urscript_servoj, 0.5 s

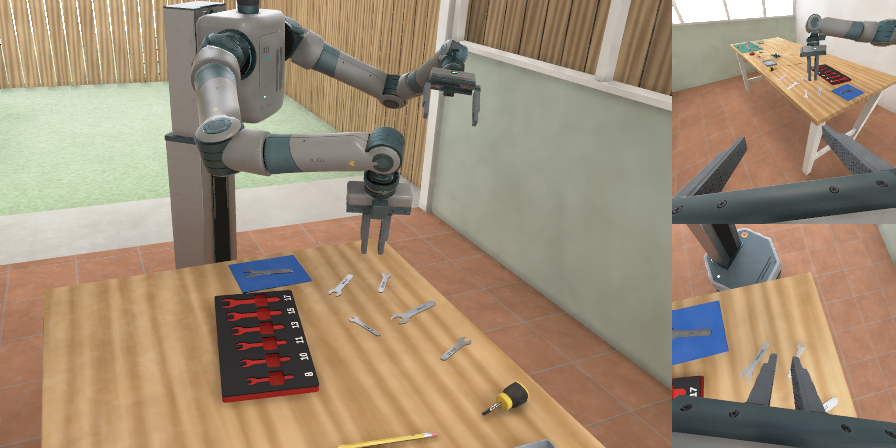R joints 58 63 -48 74 91 -102 81, 581 -539 95, -10 30 -95, 96 29 -1, 24. L joints 58 28 -39 99 -90 73 -20, 662 12 258, 14 -83 -53, -97 -22 10, 128. Torso joints 686. Camera 820 -1690 692, -25 87 -42, 96 29 4
servoj([1.0157, 1.0954, -0.8391, 1.2846, 1.5887, -1.7818, 1.4064]) # right
rq_move(206) # right
servoj([1.0203, 0.4958, -0.6845, 1.7215, -1.5654, 1.2756, -0.3553]) # left
rq_move(0) # left
set_torso([0.686])

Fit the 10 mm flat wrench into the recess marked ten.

servoj([1.0272, 1.0691, -0.8206, 1.2676, 1.5454, -1.7209, 1.6454]) # right
